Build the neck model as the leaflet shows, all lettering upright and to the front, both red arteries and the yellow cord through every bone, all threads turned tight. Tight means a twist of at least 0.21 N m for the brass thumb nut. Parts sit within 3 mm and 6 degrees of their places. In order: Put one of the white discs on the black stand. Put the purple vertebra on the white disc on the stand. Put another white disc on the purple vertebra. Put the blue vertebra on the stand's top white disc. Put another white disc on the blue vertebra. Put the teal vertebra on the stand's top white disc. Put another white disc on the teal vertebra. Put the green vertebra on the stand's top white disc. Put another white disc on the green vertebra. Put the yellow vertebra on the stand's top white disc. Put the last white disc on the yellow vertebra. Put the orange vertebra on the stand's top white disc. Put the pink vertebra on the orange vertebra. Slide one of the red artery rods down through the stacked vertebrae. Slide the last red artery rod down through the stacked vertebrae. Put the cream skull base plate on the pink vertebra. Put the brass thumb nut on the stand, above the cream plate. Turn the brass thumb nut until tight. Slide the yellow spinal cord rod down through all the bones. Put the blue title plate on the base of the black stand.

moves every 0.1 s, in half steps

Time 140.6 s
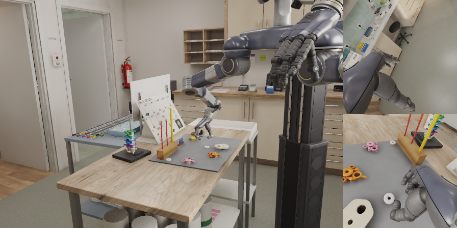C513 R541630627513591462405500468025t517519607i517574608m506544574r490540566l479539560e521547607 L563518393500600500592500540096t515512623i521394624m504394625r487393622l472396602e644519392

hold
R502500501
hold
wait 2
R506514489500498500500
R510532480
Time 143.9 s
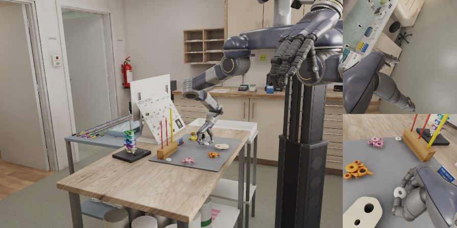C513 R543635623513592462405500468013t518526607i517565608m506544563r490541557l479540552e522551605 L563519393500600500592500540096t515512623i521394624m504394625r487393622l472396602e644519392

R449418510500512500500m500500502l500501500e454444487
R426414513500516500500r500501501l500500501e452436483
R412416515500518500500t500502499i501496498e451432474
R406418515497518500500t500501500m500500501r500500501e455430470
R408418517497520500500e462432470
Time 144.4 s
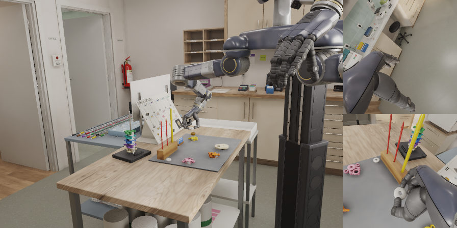C513 R520612626507591460401500483014t517526607i518565608m506544566r490542558l478541553e509534600 L563519393500600500592500540096t515512623i521394624m504394625r487393622l472396602e644519392

R406422515500520500500m500500501l500500501e466436466
R403424510500520500500t500501499i500497499r500500501e468434460
R399428502500522500500e472436455
R396434497499524502500e474442449
R392440491500524503500e476448440
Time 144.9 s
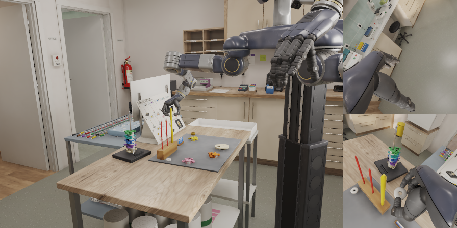C513 R491592628498591459400500505014t517526607i517565608m506544566r490542559l478541554e501516588 L563518393500600500592500540096t515512623i521394624m504394625r487393622l472396602e644519392

R390446485502524501500e478454434
R389454476500524500500l501500500e480462428
R388460471500524500500e484468429
R388468465500526500500i500496498e489474427
R387474459502526501500t501502499i501495498m500500499r500500499l500500499e491480427
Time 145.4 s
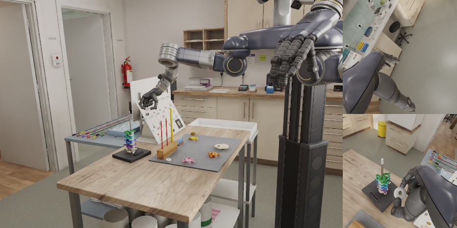C513 R459581620489591461404501528014t517526607i517565608m506544566r490542559l479541554e496506569 L563519393500600500592500540096t515512623i521394624m504394625r487393622l472396602e644519392

R391480457502526501500t500503499m500501498r500501498e494486429
R399484461502524501500i501494498l500501498e497496436
R422488469502518501500t500504498m500501498r500501498e498502458
R450490479500512500500i501493497
R476494491t500503498i501494497r500500498
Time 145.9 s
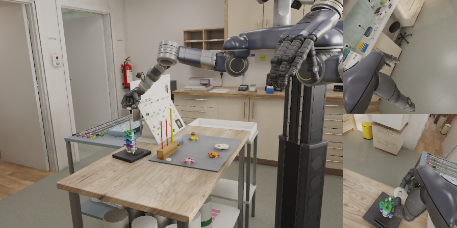C513 R437578611483591463410501543014t518526607i517565608m506545564r490543557l478542552e495504555 L563519393500600500592500540096t515512623i521394624m504394625r487393622l472396602e644519393

Rt500500499i501495498r500500499
Rt499500499i500496498m500499501r500500501l500500501
R504500501m500499502r500499502l500499501
R504500498l501499502
R507500485t500501499m500500502r500499502
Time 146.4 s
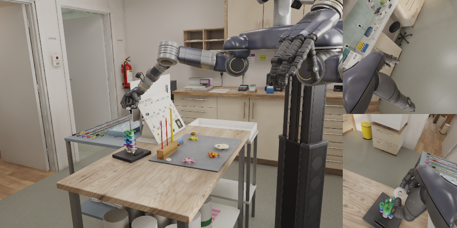C513 R437578610483591463410501544014t518526606i518565608m506544565r490542558l479541553e495504554 L563519393500600500592500540096t515512623i521394624m504394625r487393622l472396602e644519393

R511502473
R510506475
R506512487
R505518497
R504516501
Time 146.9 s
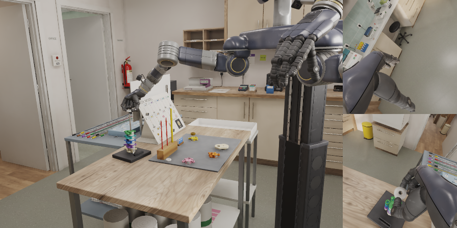C513 R438581606483592464410500543014t518526606i517565608m506544566r490542559l479541554e495505550 L563519393500600500592500540096t515512623i521394624m504394625r487393622l472396602e644519393

R503512502
Ri501496499
hold
hold
R503516500e499504504
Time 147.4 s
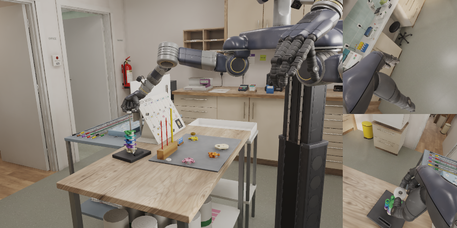C513 R438582606483592463410501543014t518526606i518565608m506544566r490542559l479541554e495506550 L563519393500600500592500540096t515512623i521394624m504394625r487393622l472396602e644519393

R502540501e497518508
R502566501e494538511
R502582501e494548513
R503578500e495552516
R504566501t500502499i500496498r499500499e497542513
